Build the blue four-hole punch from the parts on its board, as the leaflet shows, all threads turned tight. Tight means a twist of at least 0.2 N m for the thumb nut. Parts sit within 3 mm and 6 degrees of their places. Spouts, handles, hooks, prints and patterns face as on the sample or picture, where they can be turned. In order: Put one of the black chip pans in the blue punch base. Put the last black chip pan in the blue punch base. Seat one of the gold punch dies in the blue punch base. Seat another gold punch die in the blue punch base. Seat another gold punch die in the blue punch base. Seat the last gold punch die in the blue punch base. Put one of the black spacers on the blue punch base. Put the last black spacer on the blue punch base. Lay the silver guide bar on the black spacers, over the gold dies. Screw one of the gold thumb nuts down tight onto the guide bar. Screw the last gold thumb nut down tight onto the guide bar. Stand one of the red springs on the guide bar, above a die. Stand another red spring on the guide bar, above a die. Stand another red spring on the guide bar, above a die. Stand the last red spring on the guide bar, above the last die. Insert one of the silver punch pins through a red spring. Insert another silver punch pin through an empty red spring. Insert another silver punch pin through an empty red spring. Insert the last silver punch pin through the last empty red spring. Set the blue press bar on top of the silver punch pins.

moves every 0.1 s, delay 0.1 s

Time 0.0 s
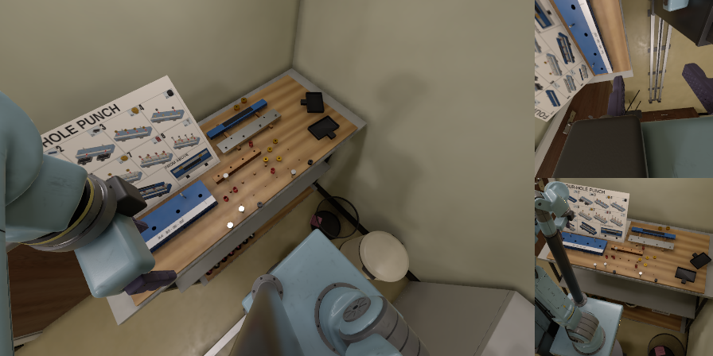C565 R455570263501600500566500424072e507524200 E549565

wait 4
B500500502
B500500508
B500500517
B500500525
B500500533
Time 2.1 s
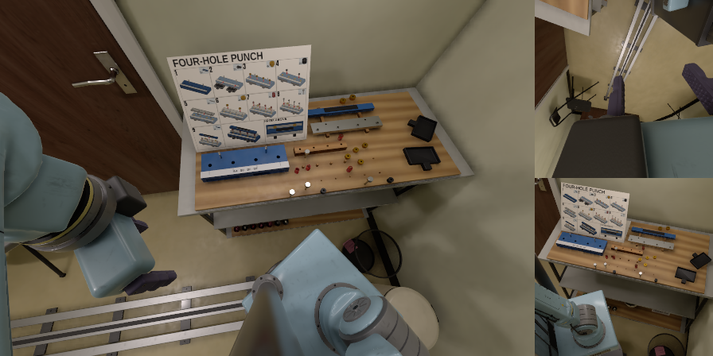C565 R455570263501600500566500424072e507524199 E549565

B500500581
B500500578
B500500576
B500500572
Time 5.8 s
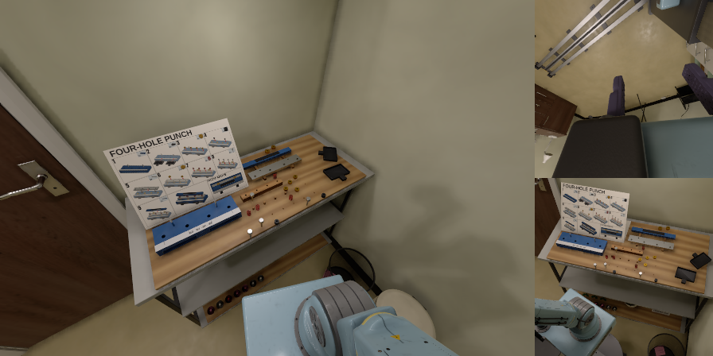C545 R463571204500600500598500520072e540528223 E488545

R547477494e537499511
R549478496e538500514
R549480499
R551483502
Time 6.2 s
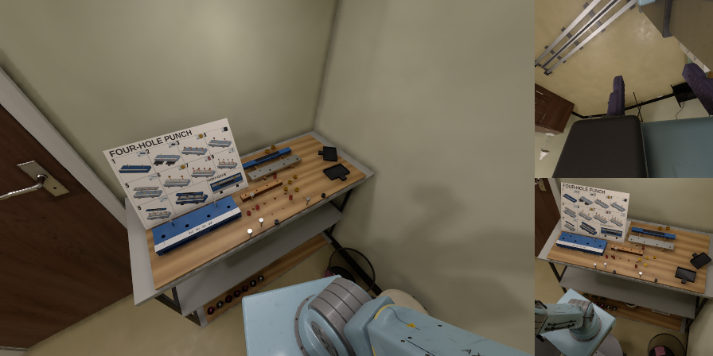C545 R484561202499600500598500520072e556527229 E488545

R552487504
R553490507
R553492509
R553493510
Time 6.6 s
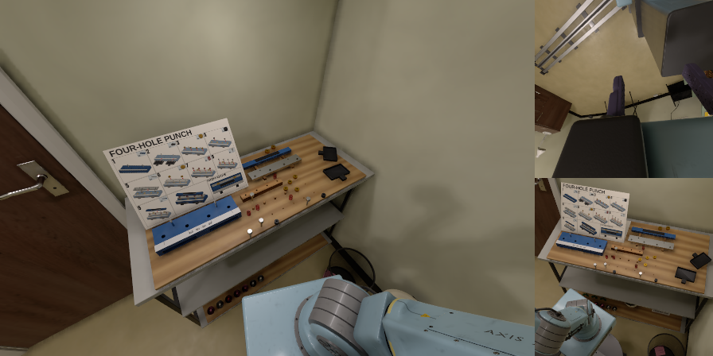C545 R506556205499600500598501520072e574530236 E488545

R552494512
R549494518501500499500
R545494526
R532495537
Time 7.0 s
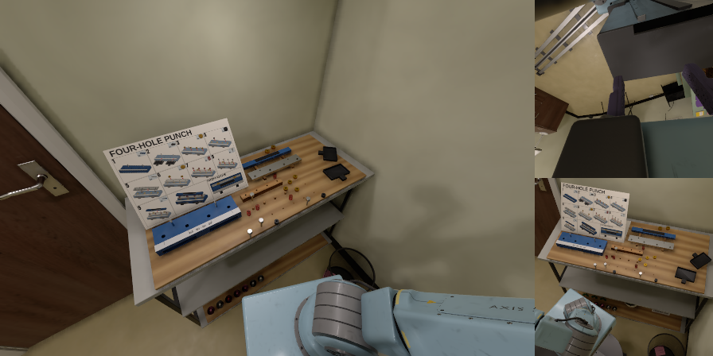C545 R531552213500600500598500520072e594536250 E488545

R518497547501499500500
R504499552
R495500553501499499500
R491500554501499499500e500499536
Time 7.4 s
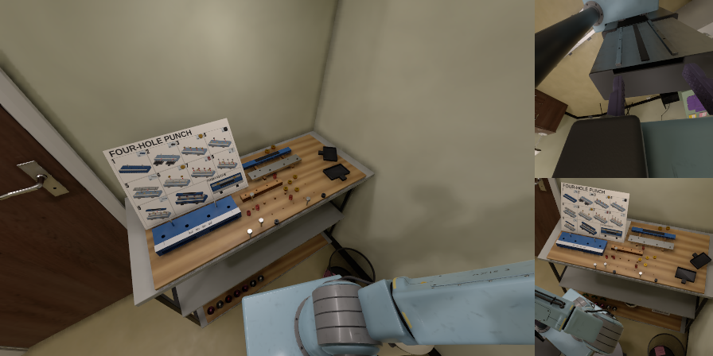C545 R535552232500600500598500522072e598537263 E488545

R491500554501499500500e500500535
R492500552501499501500
R492500551501499500500
R492500545501499500500
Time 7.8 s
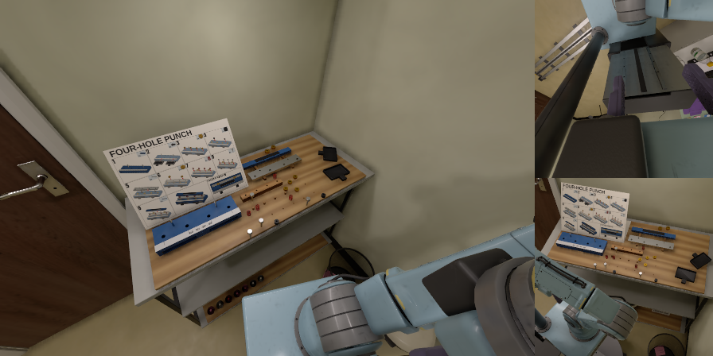C545 R530552258500600500597500524072e598537280 E488545

R494500536
R497500524
R498500515500499500500
R499500506
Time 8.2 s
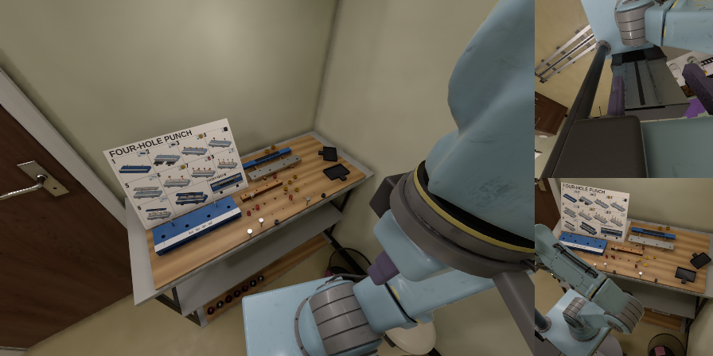C545 R529552269500600499597500525072e598538285 E488545

hold
R500500500
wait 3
R499500500500501500500
R497499500e499498493
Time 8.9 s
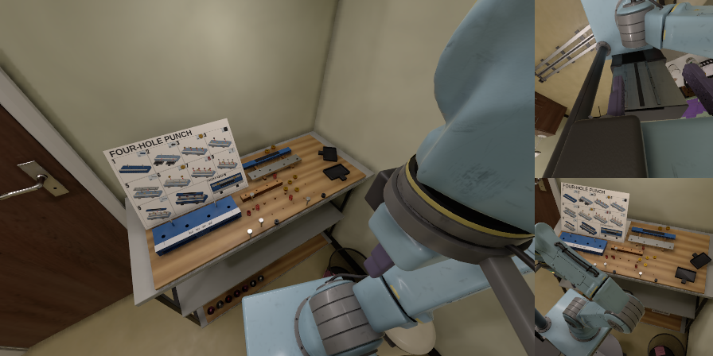C545 R528552270500600500597500525072e598538285 E488545

R496499501501501500500e498497491
R495500501501501500500e498497492
R494500501501502500500e497496491
R493500501501502499500e495495490
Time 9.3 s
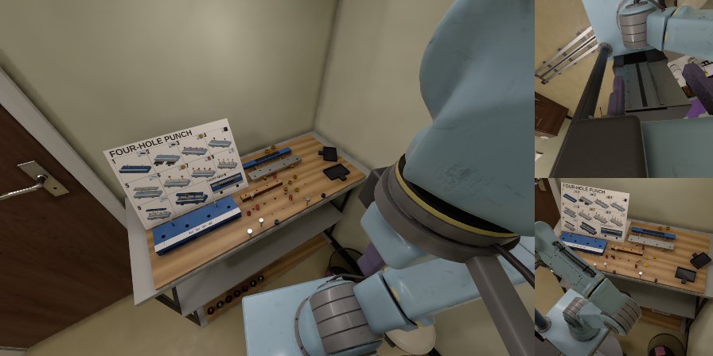C545 R527552270500600501597500524072e598537282 E488545

R491500502500502499500e494495488
R490500503500503500500e493495487
R489500503501503500500e493494486
R488500504501503499500e491493485
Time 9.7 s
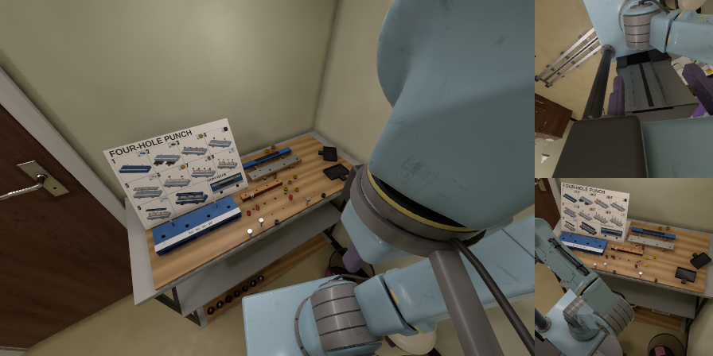C545 R522551271501600502598498519072e594534275 E488545

R487501506501504499500e489492484
R486501508501504499500e488492483
R485501509501504499500e486492483
R484502510501504499500e485492483
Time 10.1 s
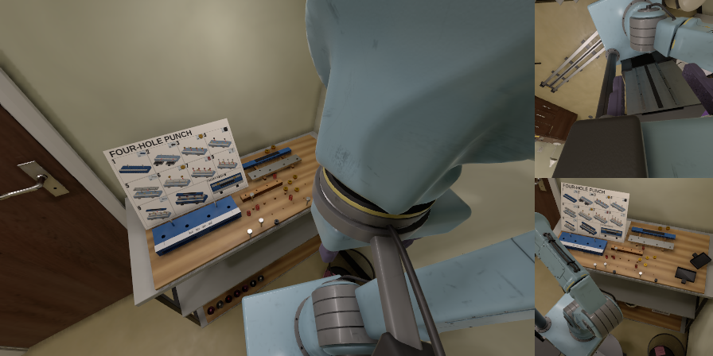C545 R517552274503600503599497514072e590531270 E488545

R484502511501505499500e484492483
R484502513501505499500e482491484
R483503516501505499500e480491485
R484504519500506500500e479492486
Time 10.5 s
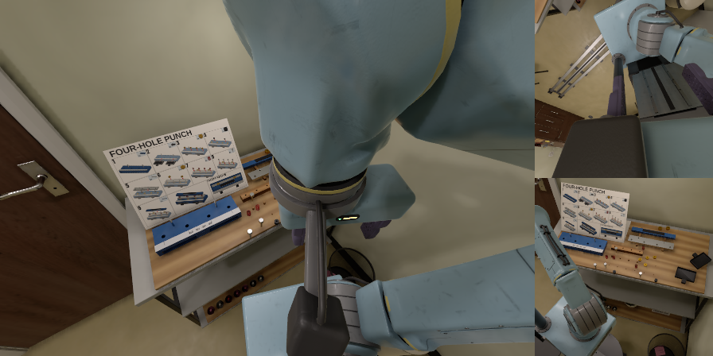C545 R510553279505600504600495507072e583528263 E488545

R485504521500506500500e478492488
R485505523500506499500e476492490
R486506525500506499500e475492491
R487506527500506499500e475492493
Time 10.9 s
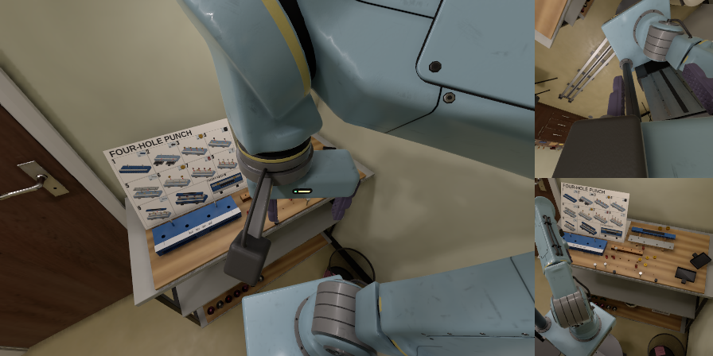C545 R502555290507600503600494497072e570523257 E488545

R489507529500507499500e474493495
R491508531500507500500e474494498
R494509533500507500500e475494500
R496509535500507500500e475494503
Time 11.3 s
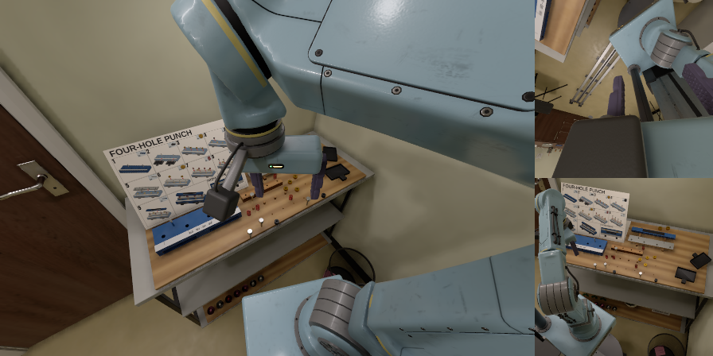C545 R498558303508600502599493486072e559520256 E488545

R498510536500507500500e475495506
R501511537500508500500e476496508
R505512538500508500500e477496511
R507513539500507500500e479497513
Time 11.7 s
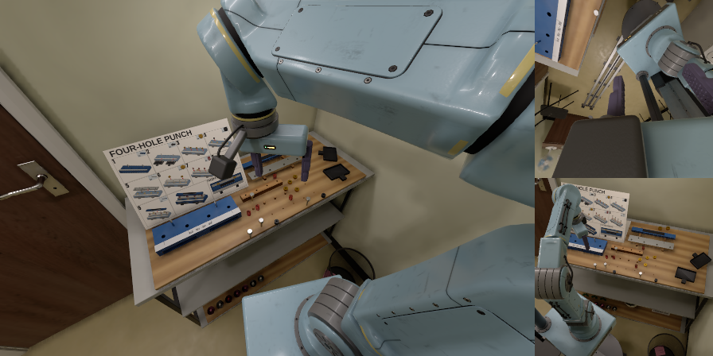C545 R499563320508600500596492475072e548518259 E488545

R510513538500508501500e481497515
R513513538500508501500e483498516
R517514538500508501500e485499518
R520515537500508500500e487500520
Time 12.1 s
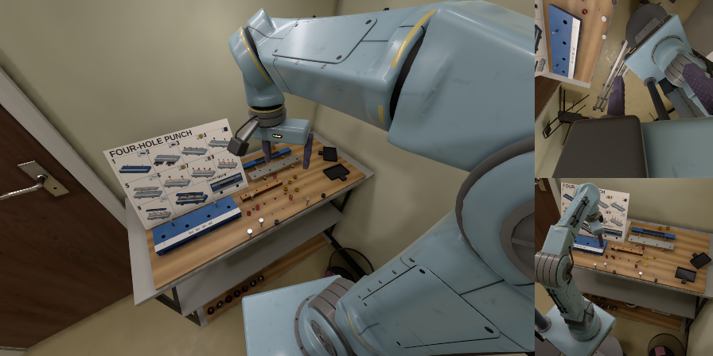C545 R503568334507600499593493465072e542517265 E488545

R522515536500508500500e489500520
R524515534500508501500
R526515533500508501500
R528515530501507501500
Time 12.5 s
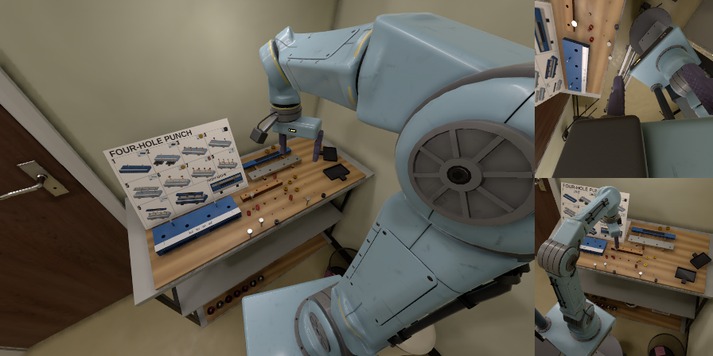C545 R514575351505600498588494453072e536517276 E488545

R529516528501507501500
R531515525500507501500
R531515524500507501500
R531515521501507501500e505503519
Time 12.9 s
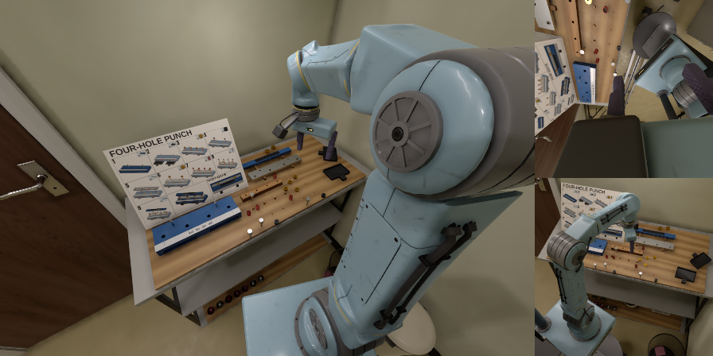C545 R527582363503600497583496444072e535518285 E488545

R531514519501507501500e508503518
R534514518501507501500
R532514516501506501500
R528513512501506501500
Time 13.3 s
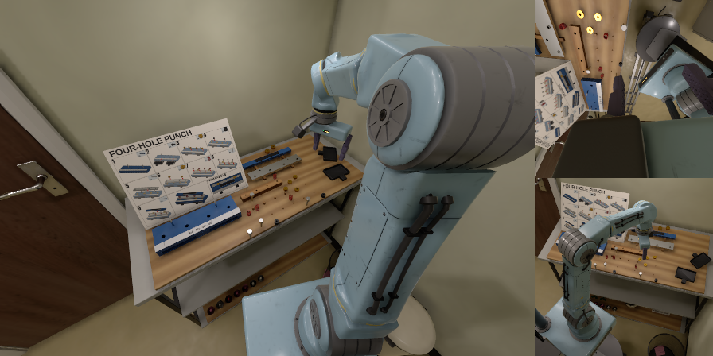C545 R539588370502600498577497437072e538519291 E488545

R527512510501506500500
R526511509500505500500
R524510507500504501500e510503510
R522509506501504501500
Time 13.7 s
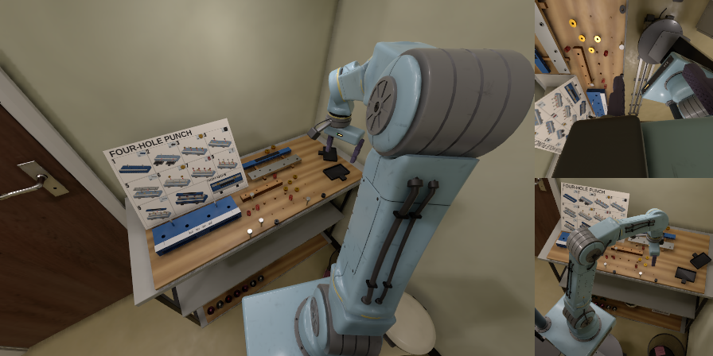C545 R551593374501600499572498431072e540521297 E488545

R520508505501504500500
R516507504500503500500
R514506503500502500500
R512505502501502500500
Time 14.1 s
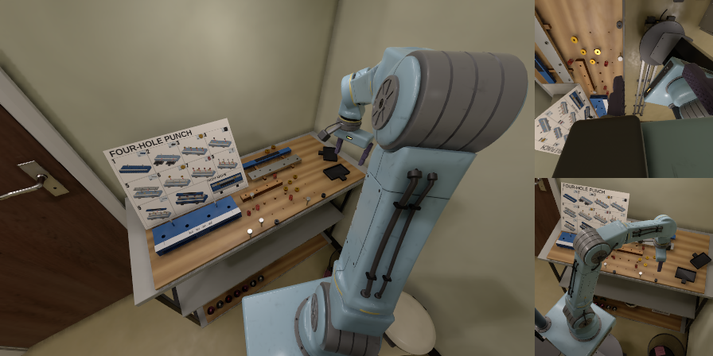C545 R559596376500600499568499427072e543522301 E488545

R508504501
R506502501500501500500
hold
hold
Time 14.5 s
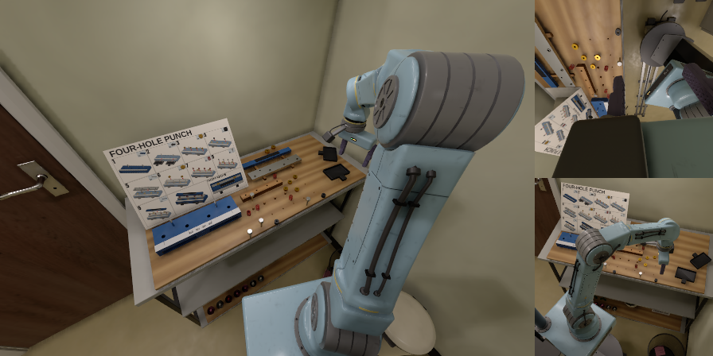C545 R563597377500600500567500426072e545522302 E488545

hold
R501504505500502500500
R503508513500505500460
R506517524500510500460
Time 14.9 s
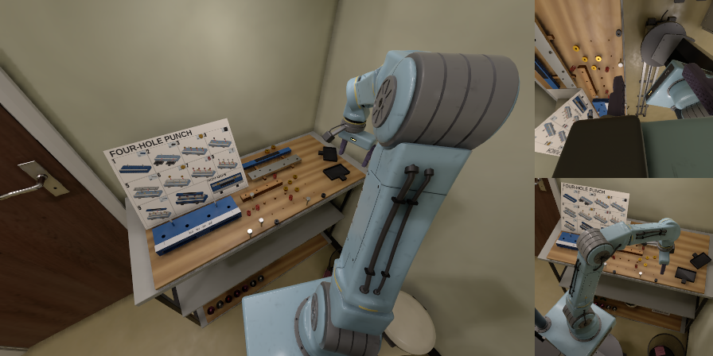C545 R563599379500600500564500423069e545524305 E488545

R509525533500514500460e510516536
R511531540500516500460
R512532541500517500469
R511532541500518500500
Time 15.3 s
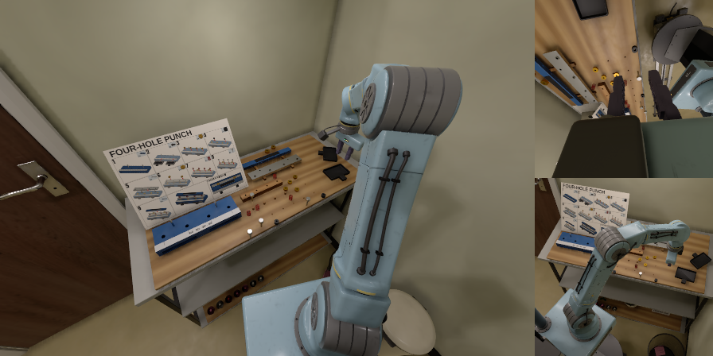C545 R567610393500600499548500412024e548530318 E488545

R511532542501518500500
R512532542501517500500
R512532542501517500500
R512532542500517500500
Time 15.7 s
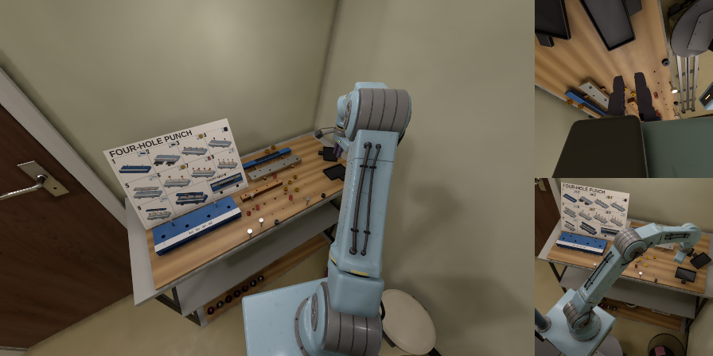C545 R572623412500600500523500403014e551543337 E488545

R511532542500518500500
R511531541501517500500
R511530539501516500500
R510527533500514500500
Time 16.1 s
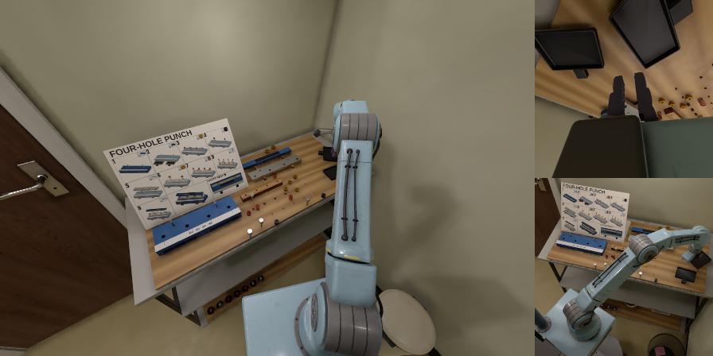C545 R577637430500600500497500400014e553564354 E488545

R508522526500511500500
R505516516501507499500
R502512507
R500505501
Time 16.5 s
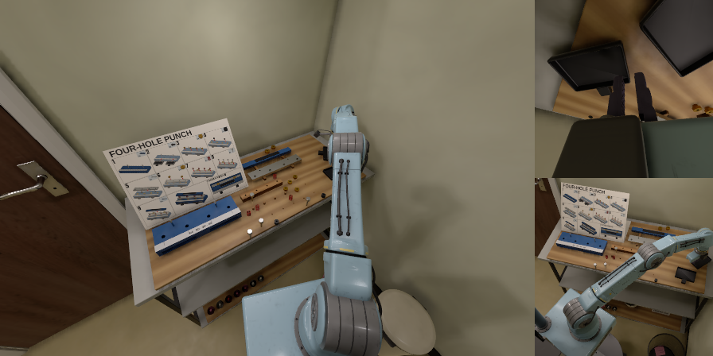C545 R580646440500600500483500401014e556583363 E488545

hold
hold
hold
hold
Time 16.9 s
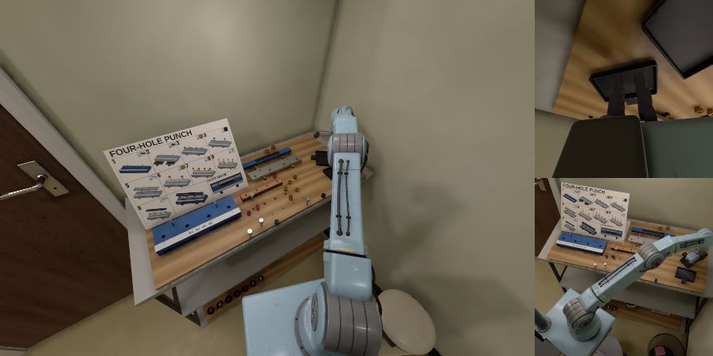C545 R580647440500600500483500401014e556583363 E488545

hold
hold
R500497501500497500500
R500493501500493500500
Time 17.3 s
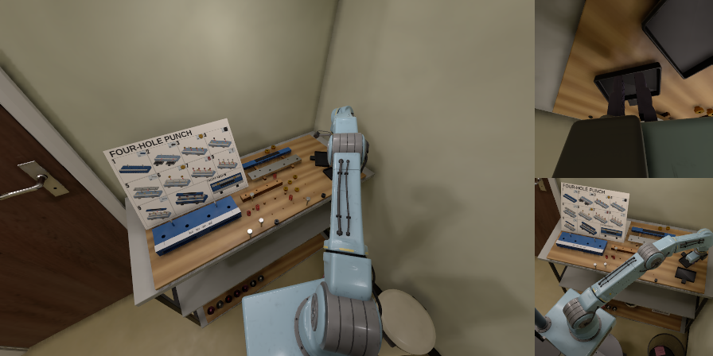C545 R580647440500600500484500401014e556583363 E488545

R500495501500485500500
R499498501500476500500
R499501501500471501500
R499500501500469501500
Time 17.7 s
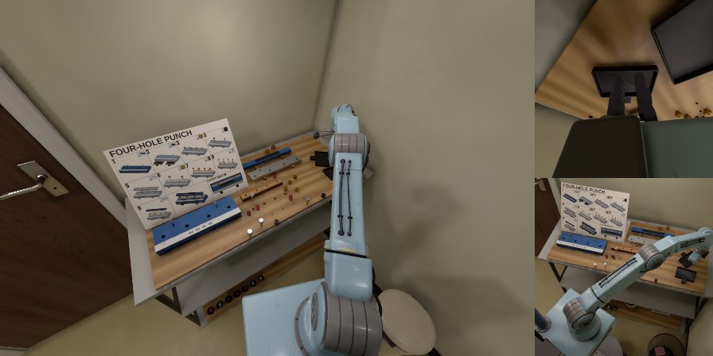C545 R580645440500600500517500402014e558583363 E488545

R500500501500469500500
R499500501500470500500
R499500501500469500500
R499500501500469500500
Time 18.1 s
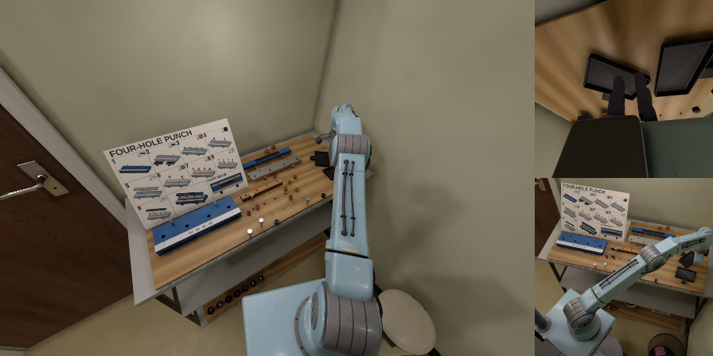C545 R579645441500600500560500420014e559584363 E488545

R499501501501469500500
R500501501501469500500
R500500501500470500500
R499500501500472500500
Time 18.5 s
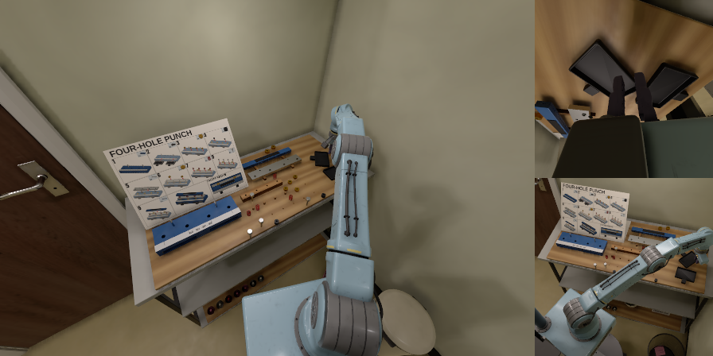C545 R579645441500600500587500451014e560584363 E488545

R499500501500475500500
R500501500500480500500
R499504501500487500500
R500505500500493500500
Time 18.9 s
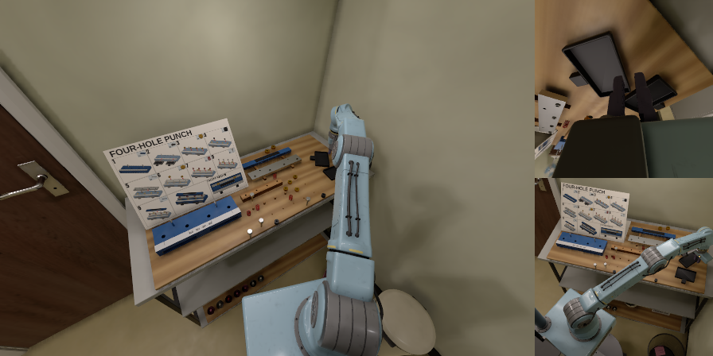C545 R579646441500600500599500485014e561586363 E488545

R500503500
hold
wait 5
R497503500500499500500
R494507500
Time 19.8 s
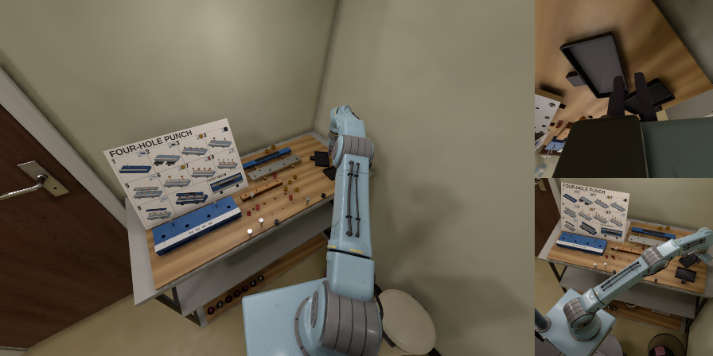C545 R579647441500600500599500487014e561586363 E488545

R493513500500499500500
R495517499
R498515499
R501510500
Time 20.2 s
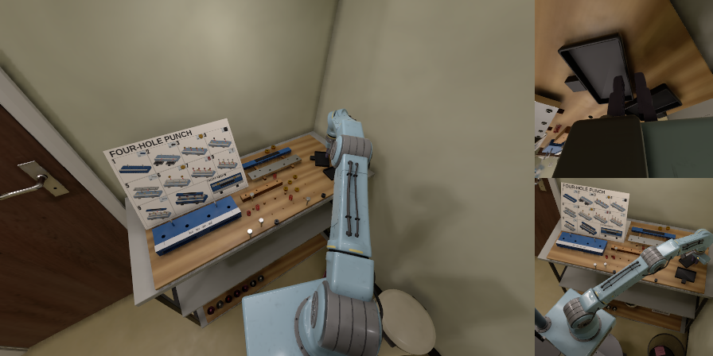C545 R576652441500600500599500489014e561586363 E488545

R502506500
hold
hold
R500502500500500500486
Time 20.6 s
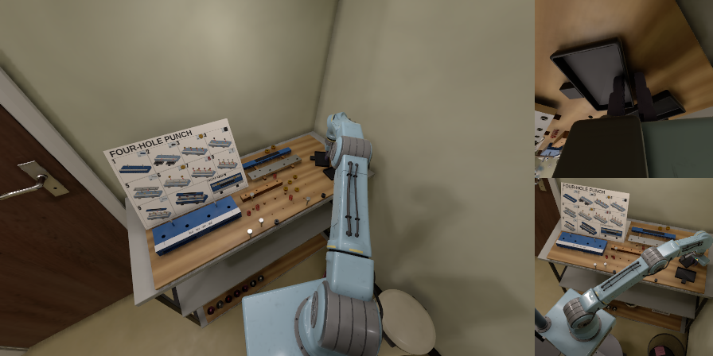C545 R577654441500600500599500489014e561587364 E488545

hold
hold
hold
hold
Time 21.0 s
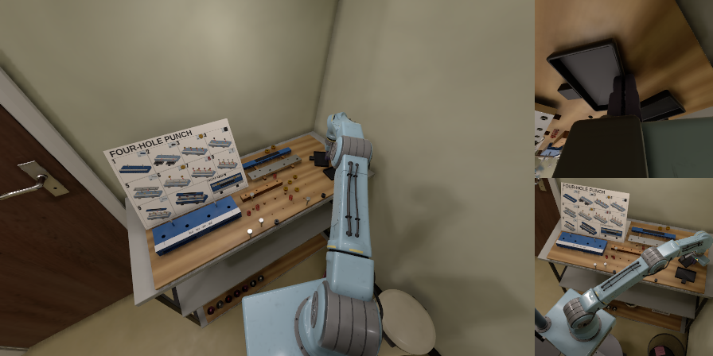C545 R577654441500600500599500489002e561587363 E488545

hold
hold
hold
R500496500
R499487499500499500500
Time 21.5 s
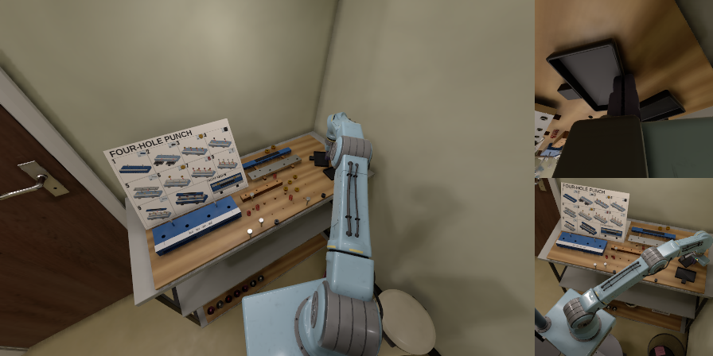C545 R577654441500600500599500489002e561587364 E488545

R494474493500495500500
R487467486500491500500
R479469477500486500500e496453479
R474476471500482500500
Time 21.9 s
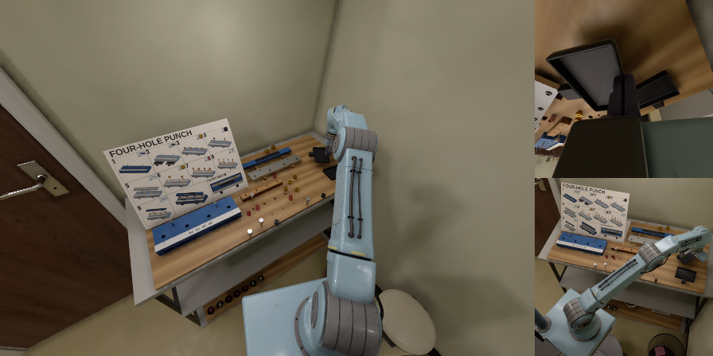C545 R571642435500600500600500502002e559572357 E488545

R473485469500481500500
R475494472500483500500
R483510481500489500500
R493525491500495500500
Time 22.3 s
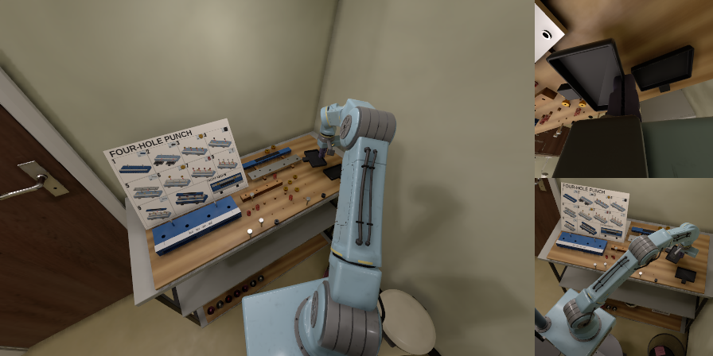C545 R562639424500600501597500525002e557559350 E488545

R498531498499498501500
R499528500
R500522500
R500517500
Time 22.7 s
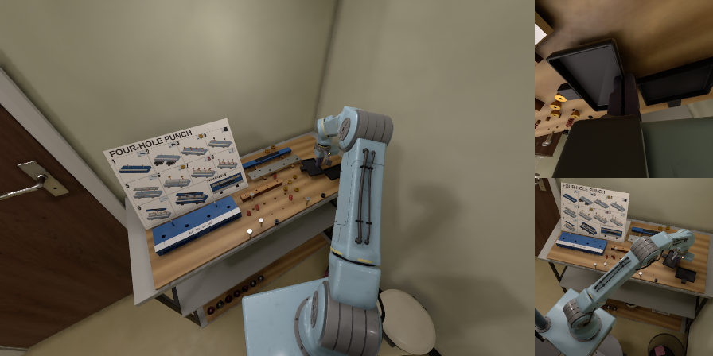C545 R561651423499600500596501527002e558562351 E488545

R501511500
R500507500
R500504500
hold
hold
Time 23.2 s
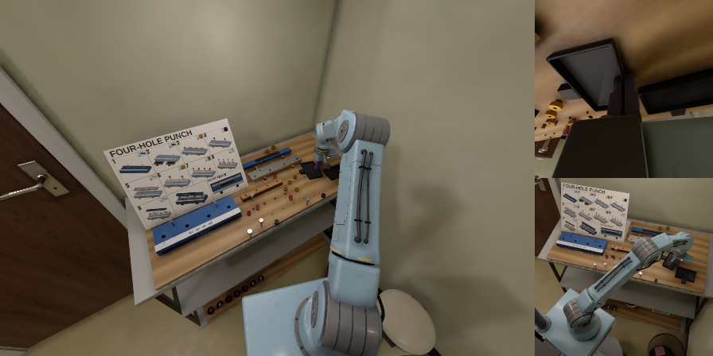C545 R561655423500600500596500527002e558564353 E488545

R500504500500500500510
R500504500500500500507
hold
hold
hold
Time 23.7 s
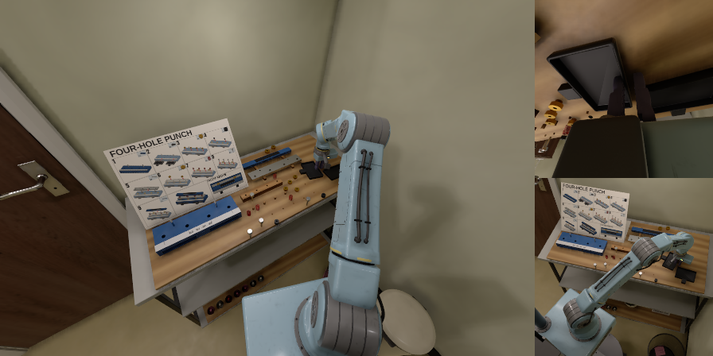C545 R561655423500600500596500527013e558564353 E488545

hold
R499503500
R498501500
R498495500500501500500
R498487499500503500500
R495480499500512500500
R490478499500522500519
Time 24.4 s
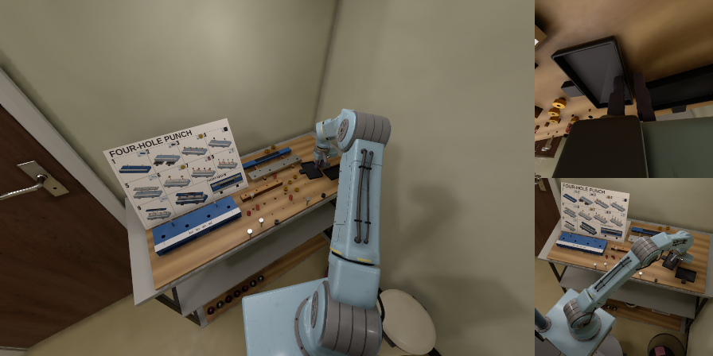C545 R560651423500600500597500523013e556561351 E488545

R487483499500528500500
R486491499500530500500
R486497499500531500500
R486499498499531500500
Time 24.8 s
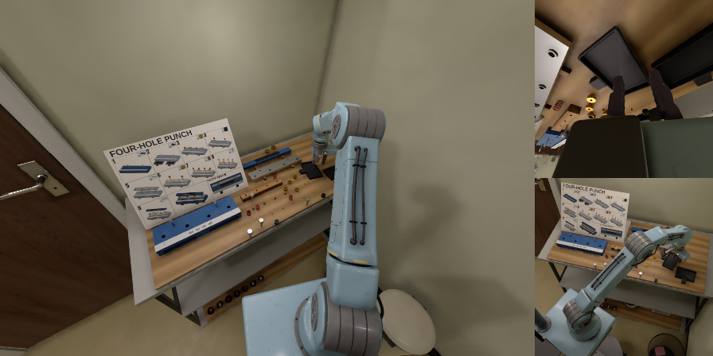C545 R554645422500600501598500481032e549557350 E488545

R486500498499531500500
R486501499500531500500
R486501499500531500500
R486501498500531500500
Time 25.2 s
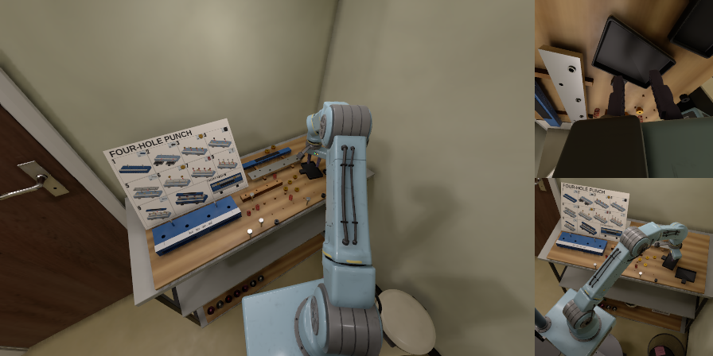C545 R548645422500600500578501438032e541557350 E488545

R486501498500530500500
R487500498500528500500
R490501499499524500500
R492502500499520500500
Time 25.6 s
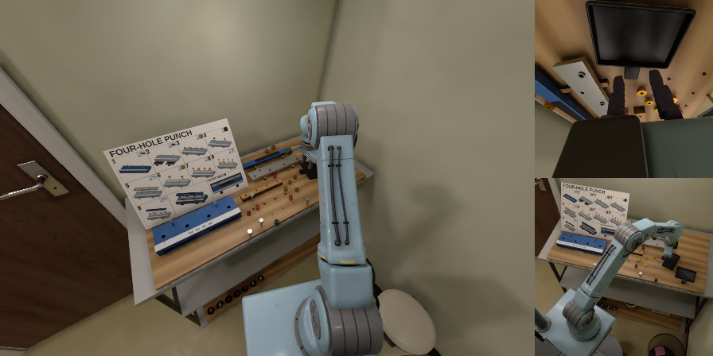C545 R543645421500600501548501412032e535556350 E488545

R494503500500513500500
R496504499500507500500
R499504499500503500500
hold
